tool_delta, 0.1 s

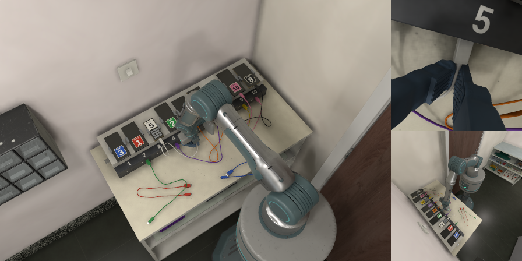R -47 1577 794, 14 98 10, 84 -17 52, 3. Base. Camera 2403, -3 88 48, 100 3 0

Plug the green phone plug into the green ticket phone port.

R505499500500500500497 B500500500
